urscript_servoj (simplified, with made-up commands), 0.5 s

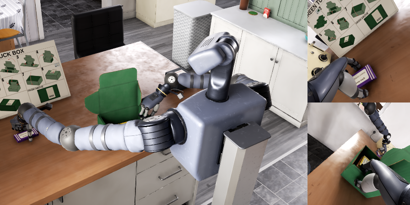R joints 61 36 -76 91 100 -53 -52, 503 -35 989, 3 15 -99, -5 99 15, 6, tips 16 41 123, 23 62 125, 6 61 123, -10 43 56, -22 42 51. L joints 60 37 -46 33 62 -47 -8, 714 484 955, 0 0 -100, -100 -9 0, 71, tips 15 -3 125, 24 -90 126, 6 -89 125, -10 -40 66, -22 -39 59. Torso joints 818. Base. Camera -736 804 2129, 67 -47 -57, -54 -84 6
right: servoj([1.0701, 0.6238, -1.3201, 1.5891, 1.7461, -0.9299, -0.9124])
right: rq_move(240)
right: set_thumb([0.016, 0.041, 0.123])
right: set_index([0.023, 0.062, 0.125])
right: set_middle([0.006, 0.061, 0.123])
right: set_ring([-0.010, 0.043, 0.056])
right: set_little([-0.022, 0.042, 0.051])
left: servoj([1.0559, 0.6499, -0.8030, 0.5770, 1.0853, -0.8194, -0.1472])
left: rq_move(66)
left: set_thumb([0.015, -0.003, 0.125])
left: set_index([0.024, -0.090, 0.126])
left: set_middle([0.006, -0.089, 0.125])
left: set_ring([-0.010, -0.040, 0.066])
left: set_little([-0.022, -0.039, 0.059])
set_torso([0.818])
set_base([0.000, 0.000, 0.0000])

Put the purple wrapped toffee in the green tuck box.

right: servoj([1.0691, 0.6205, -1.3202, 1.5816, 1.7512, -0.9346, -0.9150])
right: rq_move(255)
right: set_thumb([0.015, 0.051, 0.119])
right: set_index([0.023, 0.056, 0.123])
right: set_middle([0.006, 0.059, 0.123])
left: servoj([1.0548, 0.6491, -0.8033, 0.5756, 1.0846, -0.8175, -0.1482])
left: rq_move(88)
left: set_thumb([0.015, -0.007, 0.125])
left: set_index([0.024, -0.086, 0.126])
left: set_middle([0.006, -0.085, 0.125])
left: set_little([-0.021, -0.039, 0.059])
